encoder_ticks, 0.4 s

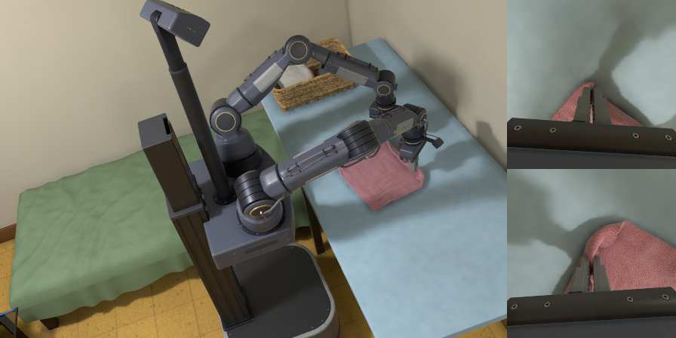R joints 3 66 24 63 -47 65 84, 609 -108 835, 0 0 -100, -77 -63 0, 5. L joints -7 64 10 63 -33 62 71, 602 78 847, 0 0 -100, 66 -75 0, 3. Torso joints 515. Base. Camera 13 -1311 2201, 4 73 -68, 94 -26 -22
2079,2800,2320,2767,1511,2791,3004,5,1963,2775,2158,2769,1678,2751,2856,3,515,0,0,2048

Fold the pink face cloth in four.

2079,2800,2320,2765,1512,2793,3001,52,1963,2775,2157,2769,1678,2752,2856,4,516,0,0,2048
